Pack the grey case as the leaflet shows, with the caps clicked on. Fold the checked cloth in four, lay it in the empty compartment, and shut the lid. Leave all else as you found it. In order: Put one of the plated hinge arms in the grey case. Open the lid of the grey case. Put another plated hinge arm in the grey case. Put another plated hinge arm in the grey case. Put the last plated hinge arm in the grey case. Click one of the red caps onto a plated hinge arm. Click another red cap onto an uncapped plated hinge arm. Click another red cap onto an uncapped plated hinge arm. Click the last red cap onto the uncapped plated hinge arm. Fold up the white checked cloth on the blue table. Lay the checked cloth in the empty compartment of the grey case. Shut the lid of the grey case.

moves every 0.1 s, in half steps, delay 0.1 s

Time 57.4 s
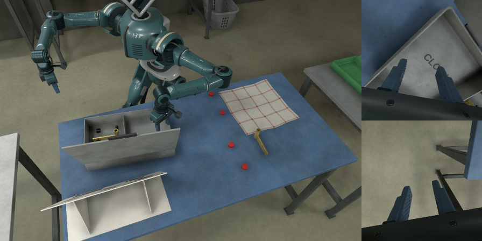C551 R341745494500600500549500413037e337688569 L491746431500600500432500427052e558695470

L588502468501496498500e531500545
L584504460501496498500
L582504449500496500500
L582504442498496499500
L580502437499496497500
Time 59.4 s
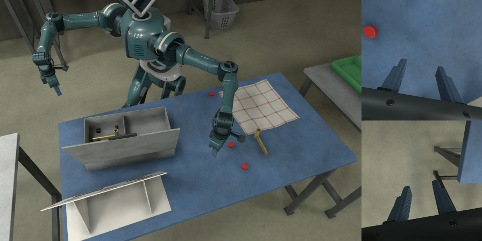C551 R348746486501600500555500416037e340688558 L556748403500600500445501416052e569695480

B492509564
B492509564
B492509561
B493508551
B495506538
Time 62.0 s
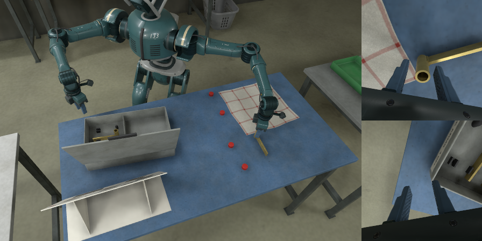C551 R383745457500600500577500436037e354688526 L607766439500600500473500404043e595695511

L500500500500500500460
L500500500500500500466
hold
hold
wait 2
R487492519500502500500 L500478500
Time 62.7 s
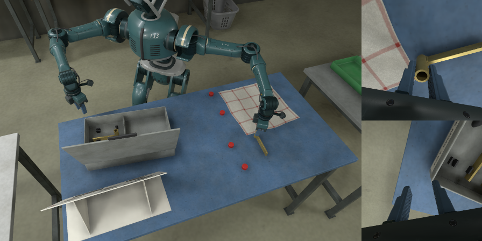C551 R383745457500600500577500436037e354688526 L607766439500600500473500404022e595695511

R473484539500504500500 L498450499
R455474560500506500500 L494424500498502499500
R445470578500508500500 L487412502
R440466585500508500500 L468420501500508500500e503506510
R441468583500508500500 L448440503500514500500
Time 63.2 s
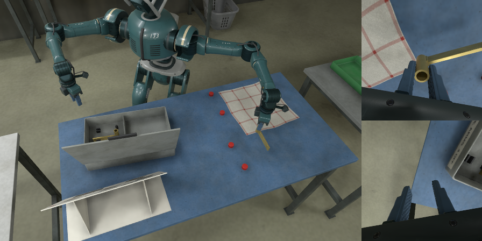C551 R373739472500600500573500432037e343686544 L605749439500600500472500404022e595695514

R453474566 L427464504500518500500
R466482547503504499500 L409482506500522500500
R483490524 L396492505499526502500
R495498507 L391498508499528502500
L391500508500528500500
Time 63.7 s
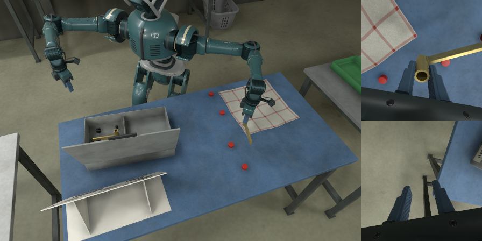C551 R363734485500600500570500429037e339686556 L581742441500600500452500412022e595695514

L390500505500528500500
L389500507501528503500
L391500508501528503500
L392498506499528502500
L389498507499528502500
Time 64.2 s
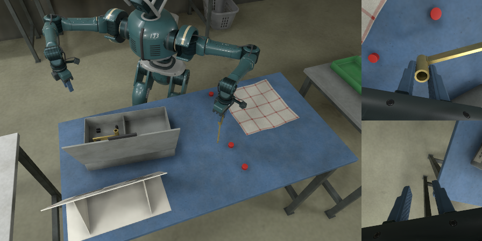C551 R363734485500600500570500429037e339686556 L551742443500600500430501428022e592695503

L391498508500526500500
L389498507500528500500
L392498506499528502500e458504428
L394498507499526502500e453500430
L389500507499528502500e441500426
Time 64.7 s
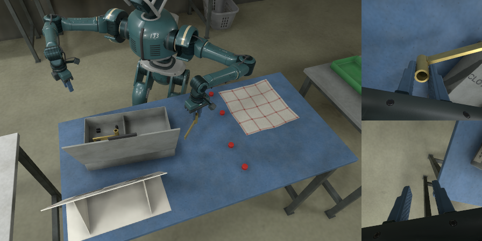C551 R363734485500600500570500429037e339685556 L521742444500600501414500449022e581697483

L391500508500528500500e433500425
L391498508499528502500
L391496508497528501500
L392498506497526501500
L389498507499528502500
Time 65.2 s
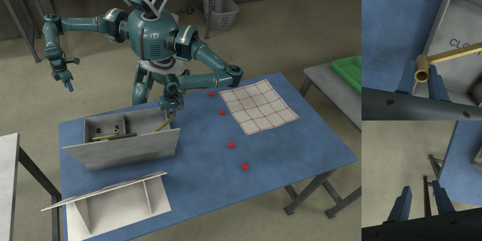C551 R363734485500600500570500429037e339686556 L490742446501600500403501474022e559698464

L391500508500528500500
L391498508499528502500
L391498508499528502500
L394498507499526502500
L392498506499526502500
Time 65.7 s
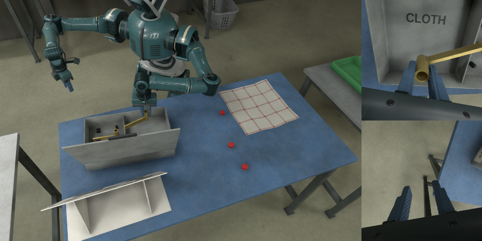C551 R363734485500600500570500429037e339686556 L460742448501600501400501501022e530698454

L392498506497528501500
L392498506497528501500
L395500507499526502500
L418500505499522502500
L440498502499516502500
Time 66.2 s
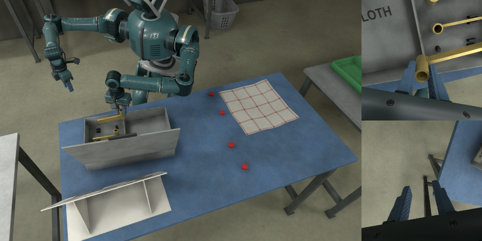C551 R363734485500600500570500429037e339686556 L431742450501600501403501526022e502697455

L470496500499508502500
L492498499
hold
hold
L498526499
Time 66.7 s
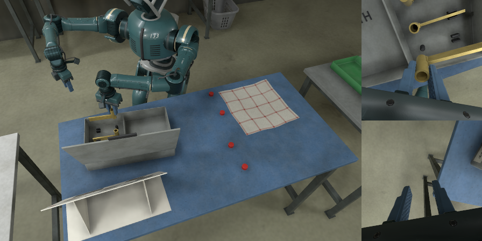C551 R363734485500600500570500429037e339686556 L425742450500600500405500531022e499696456

L496552499499498502500
L499558497
L499550497
L498540499
L499534502
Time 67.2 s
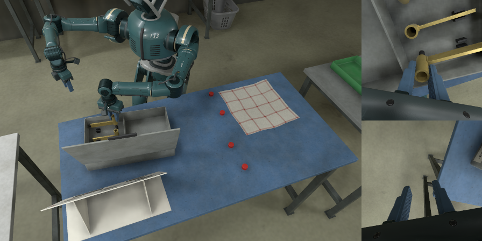C551 R363734485500600500570500429037e339686556 L424756450500600500405500530022e499703456

L500530500
L500530500
L500530500
L500530500
L500516500
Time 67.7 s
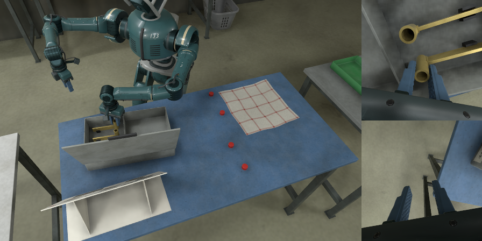C551 R363734485500600500570500429037e339686556 L424765450500600500405500530022e499708457

L500504500
hold
hold
L500504500500500500515
hold
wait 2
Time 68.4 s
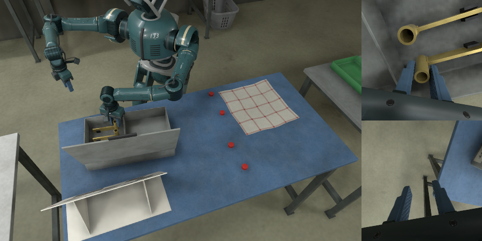C551 R363734485500600500570500429037e339686556 L424765450500600500405500530035e499708457

hold
L500500500
L500488500
L500466500
L504440499
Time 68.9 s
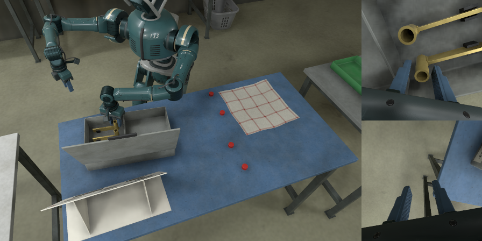C551 R363734485500600500570500429037e339686556 L424762450500600500405500530037e499706457

L511422498
L532428494500500500515
L559454489
L582480485
L598496482
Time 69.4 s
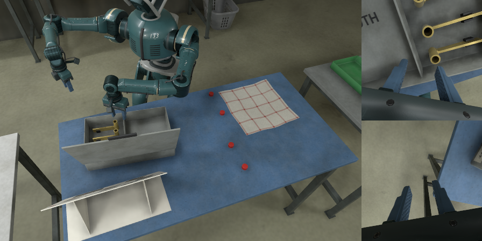C551 R363734485500600500570500429037e339686556 L437747448499600499405500530052e511700454

L604504482
L607508481
L609508481e600498512
L609508481
L607506481
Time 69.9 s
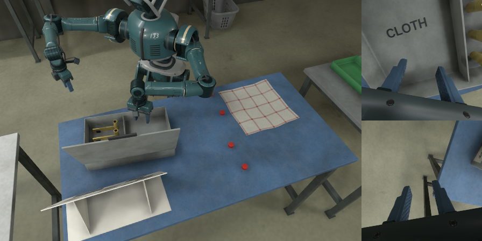C551 R363734485500600500570500429037e339685556 L466749443499600499405500530052e540700456

L605506480
L607506479
L607506481
L607506481
L607506479501502498500
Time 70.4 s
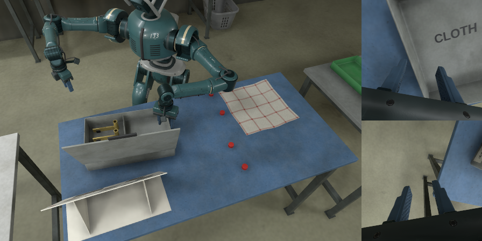C551 R363734485500600500570500429037e339686556 L496750437499600500405499530052e565700468

L609508480
L609508481
L607506481
L607506481
L607506481
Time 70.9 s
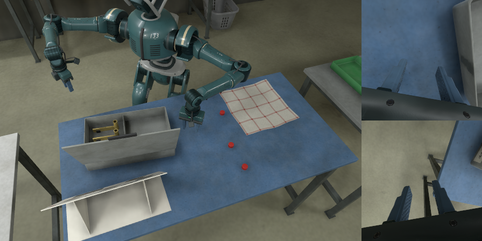C551 R363734485500600500570500429037e339686556 L526752432500600500405500531052e581699483

L607506479
L607506479
L607506481
L607506481
L607506481
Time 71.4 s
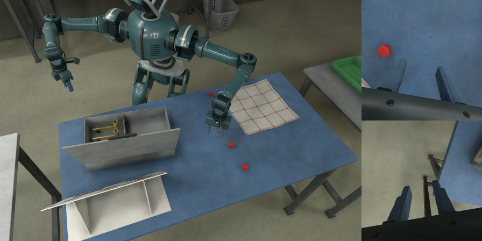C551 R363734485500600500570500429037e339686556 L556754427499600500405499531052e588697494

L595506483
L572504488
L543502492499500497500
L518502496
hold
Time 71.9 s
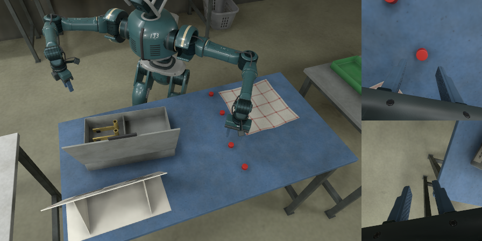C551 R363734485500600500570500429037e339686556 L573755424500600500405500531052e589697497

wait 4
L498500499
hold
hold
hold
L500510500500500500496
L499524502
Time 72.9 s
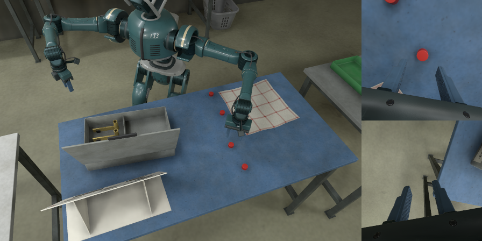C551 R363734485500600500570500429037e339685556 L573755424500600500405500531052e589697497

L499542504
L498554506
L497552503
L497546501
L500542500
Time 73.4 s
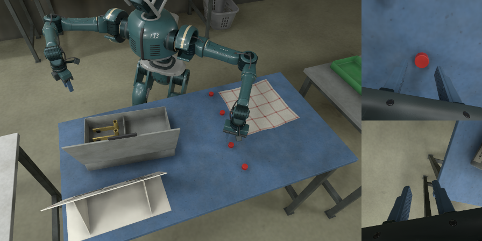C551 R363734485500600500570500429037e339685556 L572767425500600500405500531048e589698496

L502536501
L502522501
hold
hold
L500498500500500500460
